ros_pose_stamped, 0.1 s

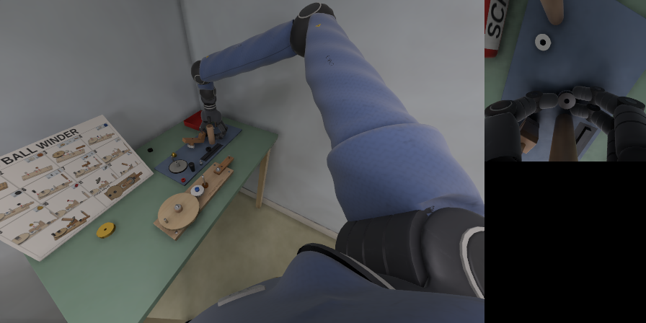R 893 -246 13, 0 0 -100, -59 -81 0, 20, tips 0 -22 158, 15 21 160, -15 19 159. Base. Camera 130 -42 578, 63 -32 -71, -45 -89 0
pose: {position: {x: 0.8926, y: -0.2461, z: 0.0126}, orientation: {x: 0.950, y: -0.311, z: -0.001, w: 0.000}}
gripper: {position: 0.0198}
thumb: {thumb_x: 0.0000, thumb_y: -0.0224, thumb_z: 0.1580}
index: {index_x: 0.0152, index_y: 0.0206, index_z: 0.1603}
middle: {middle_x: -0.0152, middle_y: 0.0192, middle_z: 0.1595}
base: {forward: 0.0000, left: 0.0000, turn_left: 0.000}

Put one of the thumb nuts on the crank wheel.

pose: {position: {x: 0.8920, y: -0.2461, z: 0.0188}, orientation: {x: 0.950, y: -0.311, z: -0.001, w: 0.000}}
gripper: {position: 0.0049}
thumb: {thumb_x: 0.0000, thumb_y: -0.0180, thumb_z: 0.1561}
index: {index_x: 0.0152, index_y: 0.0156, index_z: 0.1584}
middle: {middle_x: -0.0152, middle_y: 0.0163, middle_z: 0.1586}
